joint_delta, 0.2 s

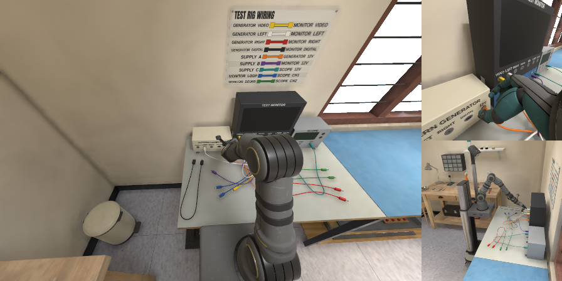R joints -8 24 1 121 49 -27 27, 579 33 137, 62 36 -70, 52 -86 2, 19, tips 13 17 105, 13 62 106, 5 36 62. Torso joints 563. Base. Head -3 45. Camera 21 155 718, 71 -4 -71, -5 -100 0

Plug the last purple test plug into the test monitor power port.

R642500595600105462733501t500500499i500500500m500500500 B500500500 E499500
